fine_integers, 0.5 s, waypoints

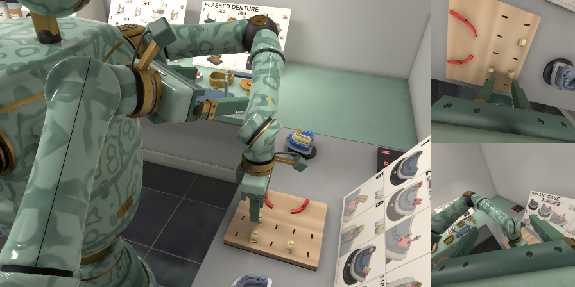R 370 -2 1287, 43 85 -29, 88 -47 -7, 110. L 437 95 948, 5 -2 -100, 6 -100 2, 36. Base. Camera 548 -469 1533, -29 76 -58, 94 35 0
37023,-202,128664,-18299,-10357,-12969,11000,43741,9455,94842,31231,896,715,3598,0,0,0

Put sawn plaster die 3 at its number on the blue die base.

36993,-129,128648,-18290,-10362,-12963,11000,43398,7148,91942,31226,2538,115,3598,34,23,-2
